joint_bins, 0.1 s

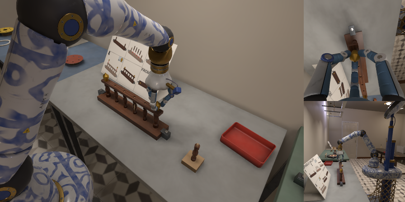R joints 14 27 21 94 -11 61 -134, 536 11 145, 0 -1 -100, -81 59 -1, 21, tips 0 -18 146, 17 9 146, -15 10 146. Torso joints 478. Base. Camera 128 -358 616, 55 54 -64, 72 -70 3

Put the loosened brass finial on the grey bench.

134 129 136 128 124 129 92 10 128 128 128 128 128 128 128 128 128 128 128 128 128
